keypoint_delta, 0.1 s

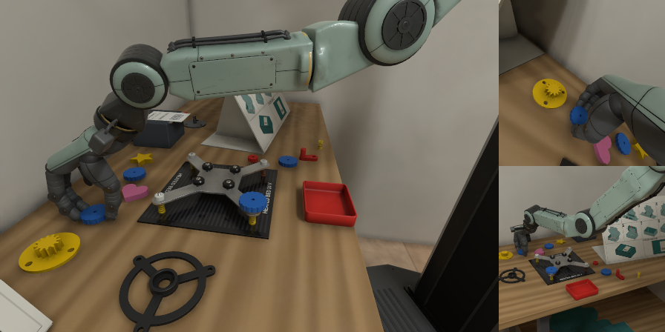R -270 298 374, 0 100 0, -99 0 14, 40, tips 18 26 148, 31 85 150, 8 86 150, -13 52 67. Camera 317, 1 48 88, 100 -2 0

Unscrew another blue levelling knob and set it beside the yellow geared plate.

R500501500505499499496499500t500499500i500501500m500501500r500500500
